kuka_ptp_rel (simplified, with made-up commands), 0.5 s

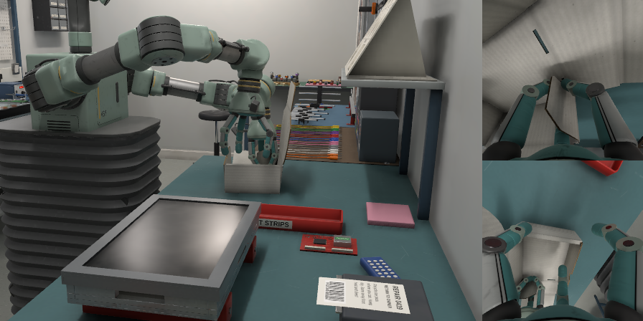R joints 112 19 -111 85 -104 107 35, 523 -120 118, -5 -16 -99, -99 15 2, 102, tips 0 -61 147, 50 29 147, -50 29 147. L joints 76 26 -72 92 -143 116 127, 547 95 16, 9 -10 -99, -23 97 -12, 1, tips 0 5 145, 3 -8 145, -8 -7 146. Torso joints 266. Base. Camera 755 -1368 404, -18 95 -24, 98 19 1

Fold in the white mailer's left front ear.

R: PTP_REL {A1 -2.02, A2 0.75, A3 2.97, A4 -1.68, A5 -2.36, A6 0.31, A7 31.20}
R: GRIP(88.2)
R: SET_thumb({thumb_x 0.0, thumb_y 3.4, thumb_z 0.0})
R: SET_index({index_x -4.4, index_y -2.6, index_z -0.1})
R: SET_middle({middle_x 4.3, middle_y -2.3, middle_z -0.1})
L: GRIP(0.0)
